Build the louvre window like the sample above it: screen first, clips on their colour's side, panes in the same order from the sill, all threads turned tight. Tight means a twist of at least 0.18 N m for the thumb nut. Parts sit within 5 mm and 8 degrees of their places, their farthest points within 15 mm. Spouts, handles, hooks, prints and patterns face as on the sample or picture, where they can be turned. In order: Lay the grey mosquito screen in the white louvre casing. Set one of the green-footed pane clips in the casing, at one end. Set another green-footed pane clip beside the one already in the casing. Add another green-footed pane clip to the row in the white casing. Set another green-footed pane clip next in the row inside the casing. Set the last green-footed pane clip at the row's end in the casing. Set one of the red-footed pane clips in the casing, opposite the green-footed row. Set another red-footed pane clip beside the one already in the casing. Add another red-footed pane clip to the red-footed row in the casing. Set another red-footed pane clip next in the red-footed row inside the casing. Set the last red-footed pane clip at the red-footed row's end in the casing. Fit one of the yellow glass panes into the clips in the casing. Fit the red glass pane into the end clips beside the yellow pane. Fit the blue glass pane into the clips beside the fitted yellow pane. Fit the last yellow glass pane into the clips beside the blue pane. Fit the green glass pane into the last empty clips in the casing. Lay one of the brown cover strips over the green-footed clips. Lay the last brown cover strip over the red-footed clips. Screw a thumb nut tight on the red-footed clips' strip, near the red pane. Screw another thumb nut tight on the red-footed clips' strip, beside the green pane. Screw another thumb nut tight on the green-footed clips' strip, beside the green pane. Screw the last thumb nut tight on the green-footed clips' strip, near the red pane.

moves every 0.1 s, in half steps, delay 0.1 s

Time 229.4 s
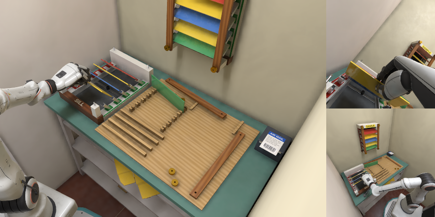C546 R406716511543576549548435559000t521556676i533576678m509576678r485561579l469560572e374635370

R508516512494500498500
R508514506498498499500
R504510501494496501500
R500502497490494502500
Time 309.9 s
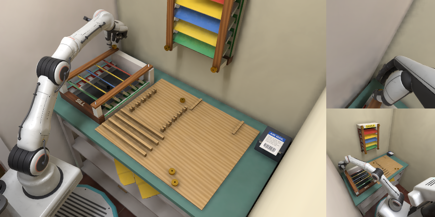C546 R429717602486597518540489591035t523536678i533592678m509592678r486557592l469556583e395665461

R538498507t498507498
R540498492t495504499
R537498476t494501500
R526498465t494497501
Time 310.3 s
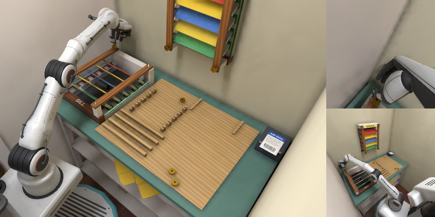C546 R435717605486597518540489591025t525546675i533592678m509592678r486557592l469556583e399671466

R510500459t495494501
R494498459t496491502
R482498465t499491502
R470500473498492499500t501489502i500504500m500503500r500500501
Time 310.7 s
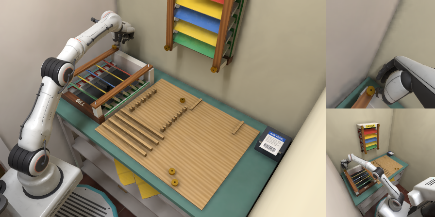C546 R438717598486597519540488591026t518545675i533592678m509592678r486557592l469556583e398663459

R461502484498478493500t502491501l501500501
R467502494496468489500t503495500r500500502
R483500496496464489500t502501499
R497498497498464490500l500500501
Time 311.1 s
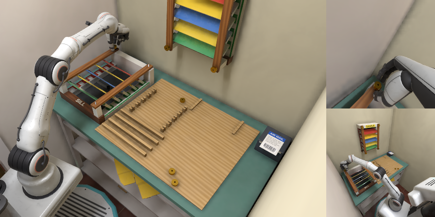C546 R431718594488598515526488596040t520534677i533596678m509595678r486557593l470556584e396659456

R501498498496466492500t501502500
R500498500496464492500
R500500500498464490500
R500500497498466490500
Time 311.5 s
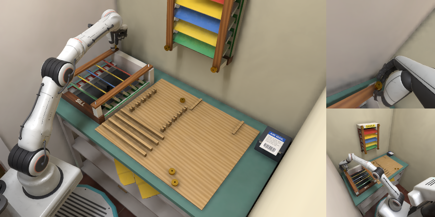C546 R430718594494599510494490599038t521537677i533596678m509595678r486557594l470556585e401668462

R498498499496466492500
R500498497497474495500
R500500497498488499500
R501498496
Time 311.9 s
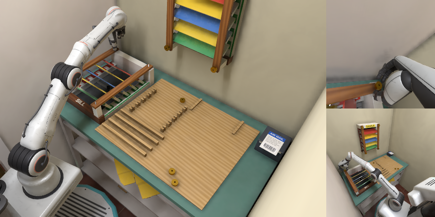C546 R430718595498600507473493596038t521537677i533596678m509595678r486557594l470556585e404676467

hold
R500498497500500500500
hold
hold
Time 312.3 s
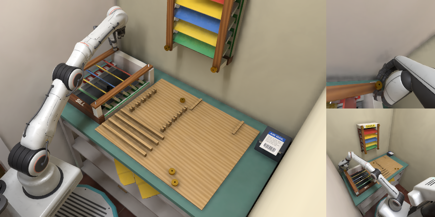C546 R430718594498600507472493596038t521537677i533596678m509595678r486557594l470556585e404677467

R501498498t500501500
Rt501508499i500497500m500496499r500500498l500500499
R503498497t500502500i500499500m500498500r499500500l501500500
Rt500506499i500497500m500497500
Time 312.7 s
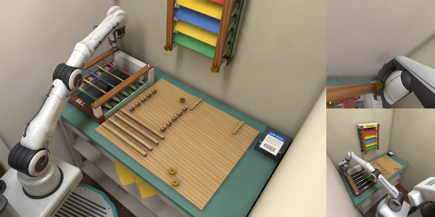C546 R430718595498600507472493596035t522539676i533595678m509595678r486557593l470556585e404677468

Rt501515496i499492498m500493498r500501497l500500497
Rt500502500i500499500m500499500r501500500l500499500
Rt500506499i500497500m500497499r500500498l500500498
Rt501516495i499494498m500493497r500501496l501501497
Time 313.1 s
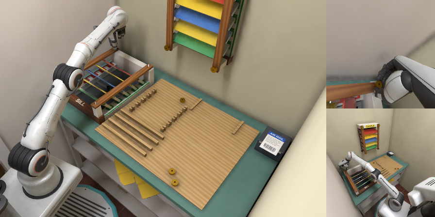C546 R431718594498600507472493596024t522545676i533591677m509590677r486557592l470555583e404677467

Rt502526491i499488496m500488495r500500496l501501496
Rr500500496l501501496
R498498499500508500500t502525491i499489497m499488496r500501496l501501497
R497498497502524501500r500501496l501501497
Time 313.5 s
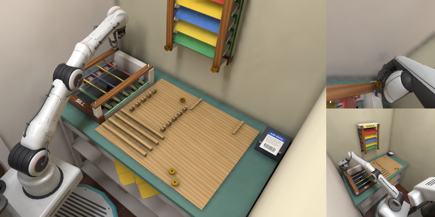C546 R431718594498600507472493596019t522548675i533588676m509588676r486557588l470556579e404677467

R497496497502534501500r500501496l500501497
R498496499503538503500t503525491r499501496l500501497
R498496499503538503500t504526491i498488496m500488495r499501496l500501497
R498496499503540503500
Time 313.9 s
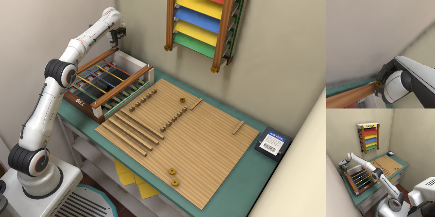C546 R431718594498600508494492600018t521548675i534587677m508587676r486559583l470558575e400667462

R498496499505540504500i498489497r500502498l500501498
R498496499505540504500
R500496500502538504500
R501496498502538504500
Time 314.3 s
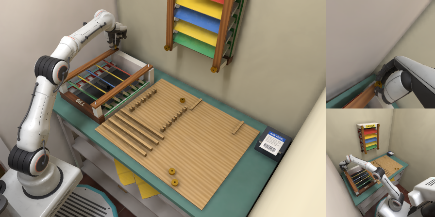C546 R430718594496599511528491596018t521548675i534587677m508587676r486560580l469559572e393659457

R501496498502538504500
R501496498502538504500
R501496498500530503500
R500496500500514500500
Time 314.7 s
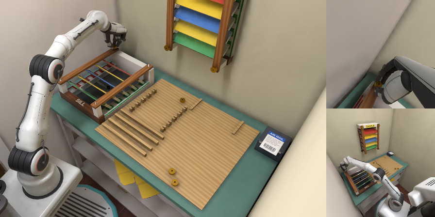C546 R430718594495599513553492584018t522548675i534587677m508587676r486561580l469559572e390658456

R503496500500504500500
hold
hold
Rt502514496i499494498m500494498
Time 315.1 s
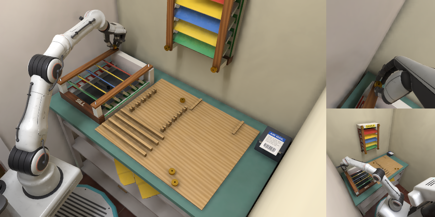C546 R430718594495599513556492582019t522547675i534587677m508587676r486561580l469559572e390658457

Rt499500500i500500501m500499500
R501496498t500499500i500501500m500501500
Rt500499500i500502500m500502500
Rt500499499i500502499m500503499
Rt500498500i500503500m500503500
Rt500494500i500505500m500505501r500499502l501498504
Rt500493501r500497509l500498504
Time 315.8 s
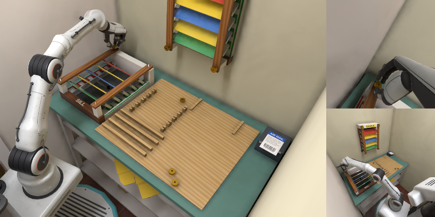C546 R431718594495599513556492582025t522544675i534590677m508590676r486561580l469559572e390658457

Ri499503500m500504501l501497508
Ri499502501r500499504l500499505
Rr500500503l500500504
Rr500499504l500500502
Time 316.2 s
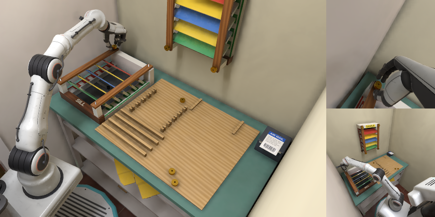C546 R431718594495599513556492582037t521538676i533595678m508595677r486558588l469556580e390658457

Rl501500502
Rr500500503l501500502
Rm501501500r500500502l501500502
R501498498501492498500
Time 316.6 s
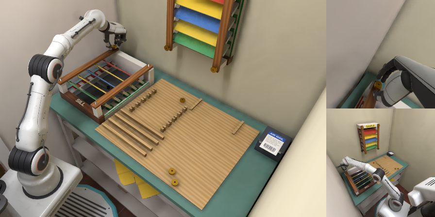C546 R431718594495599513556492582037t521537676i533596678m508595677r486557592l470556582e390658457

R501498498500480497500l500499501
R501498498498470496500l500499501
R501498498500468497500
R500498497500468497500
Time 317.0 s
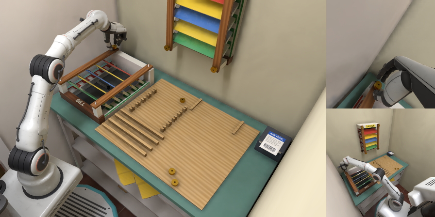C546 R431718594496599511542491590038t521537676i533596678m509596677r486557594l470555584e392659457

R500496497500468497500
R501496498500466497500
R503498497500466497500
R500500497500468497500
